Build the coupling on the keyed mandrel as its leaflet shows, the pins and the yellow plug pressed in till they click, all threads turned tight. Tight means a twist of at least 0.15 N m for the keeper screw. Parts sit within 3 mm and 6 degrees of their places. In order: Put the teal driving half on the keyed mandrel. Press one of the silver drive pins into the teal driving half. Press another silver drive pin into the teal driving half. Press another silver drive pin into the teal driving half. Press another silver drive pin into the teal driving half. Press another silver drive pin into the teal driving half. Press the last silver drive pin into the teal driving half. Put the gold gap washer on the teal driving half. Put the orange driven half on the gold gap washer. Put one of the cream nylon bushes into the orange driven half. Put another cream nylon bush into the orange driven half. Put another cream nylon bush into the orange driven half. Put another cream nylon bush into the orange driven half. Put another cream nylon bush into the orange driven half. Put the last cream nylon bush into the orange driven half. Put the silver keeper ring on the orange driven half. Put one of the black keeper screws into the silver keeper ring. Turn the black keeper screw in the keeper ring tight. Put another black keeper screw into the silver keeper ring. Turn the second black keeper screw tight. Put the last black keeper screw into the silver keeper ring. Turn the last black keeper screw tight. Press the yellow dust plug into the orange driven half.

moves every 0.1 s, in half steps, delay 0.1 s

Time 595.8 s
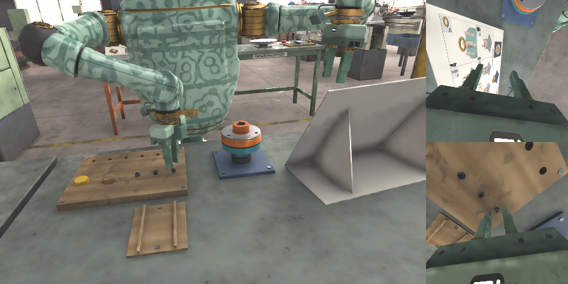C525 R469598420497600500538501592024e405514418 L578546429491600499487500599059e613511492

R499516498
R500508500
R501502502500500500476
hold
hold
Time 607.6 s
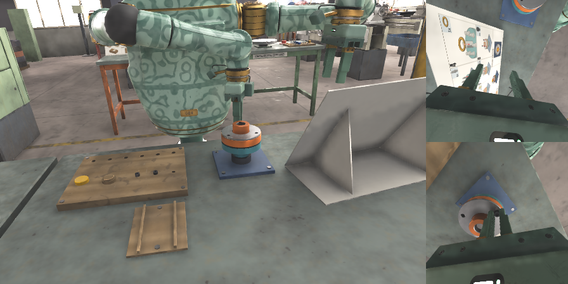C525 R517580447500600500543500590012e451507426 L578546429491600499487500599059e613510492

R500498500500610500500
R500498500500612500500e495532498
R500498500500612500500
R500498500500612500500
R500498500500612500500
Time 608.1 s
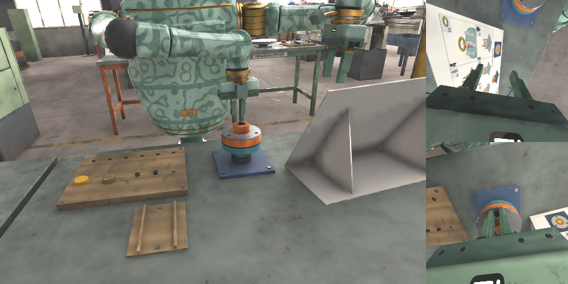C525 R518580447500600500600500509012e450514425 L578546429491600499487500599059e613510492

R500498500500612500500
R500498500500610500500
R500498500500602500510
R500498500500566500505
hold
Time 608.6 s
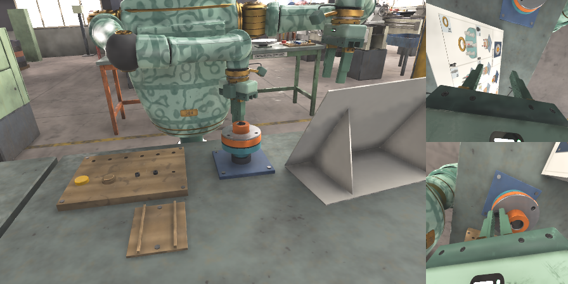C525 R518580447500600500560500420022e449521426 L578546429491600499487500599059e613510492

hold
R499500503500500500500
hold
hold
hold
R498500501500452500500
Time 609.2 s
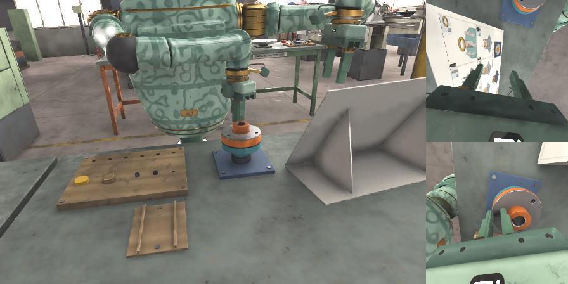C525 R518580447500600500551500414017e449522426 L578546429491600499487500599059e613510492

R498500501500406500500
R500498500500390500500
R500498500500388500500
R500498500500388500500e502478499
R498500501500388500500
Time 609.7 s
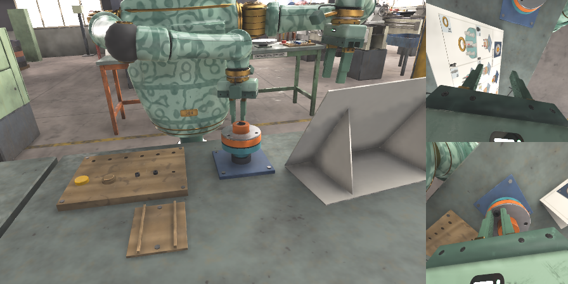C525 R518580447499600500600501493017e450515425 L578546429491600499487500599059e613510492

R500500500499390498500
R501498502499390498500
R499498503500388500500
R498500501500388500500
R500500500500390500500
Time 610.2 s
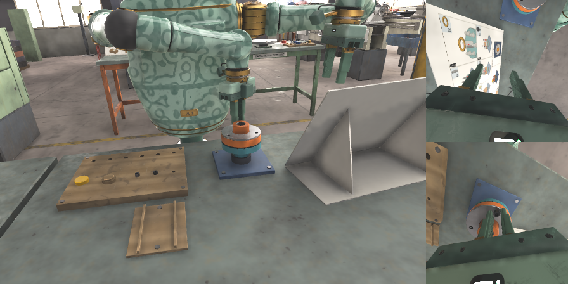C525 R518580447500600500565500576017e451509426 L578546429491600499487500599059e613510492

R500498500500390500500
R498498501500388500500
R498500501500388500500
R501500502500388500500e503490503
R501498502500388500500
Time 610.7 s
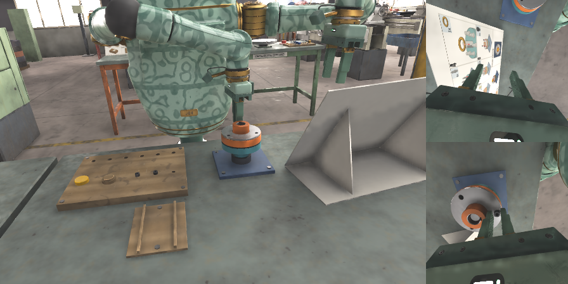C525 R518580447500600499467501594017e452503427 L578546429491600499487500599059e613510492

R498498501501388502500
R498500501500390500500
R500500500500390500500
R500500500500388500500
R498498501500388500500
